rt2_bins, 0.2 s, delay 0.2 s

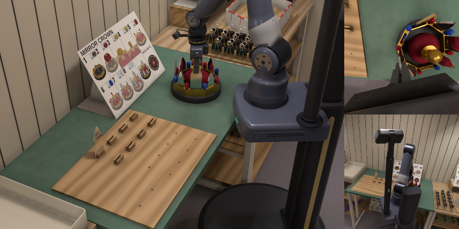R 301 -190 152, 0 0 -100, -11 -99 0, 4. Base. Camera 455 1448 1119, -3 -81 -59, -100 4 -1

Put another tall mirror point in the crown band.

0 128 128 126 128 128 128 255 128 128 128
